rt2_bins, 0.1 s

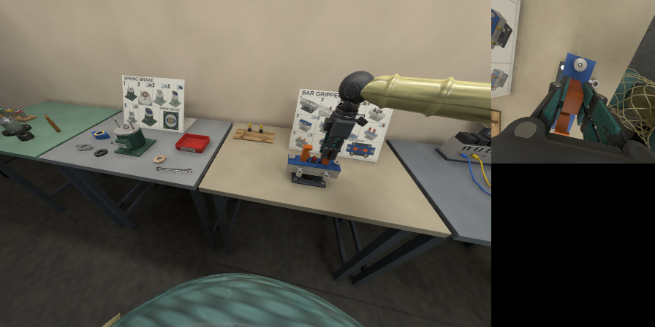R 684 -166 149, 0 0 -100, -100 -2 0, 23. Base. Camera 131 20 531, 72 18 -67, 24 -97 0

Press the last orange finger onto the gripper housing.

0 128 128 128 128 128 128 252 128 128 128
